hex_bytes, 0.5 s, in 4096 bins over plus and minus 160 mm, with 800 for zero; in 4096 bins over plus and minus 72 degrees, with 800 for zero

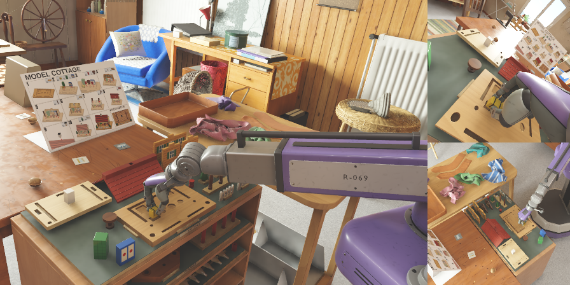R -100 630 849, 0 100 0, -76 1 65, 13, tips 15 34 121, 24 62 123, 6 62 123, -7 28 65, -17 31 57. Base. Camera 692, 5 43 90, 99 -10 0

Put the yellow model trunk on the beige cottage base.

7FC7F58937C28127DCFF8800800800800800800800800800800800800800800800800800800
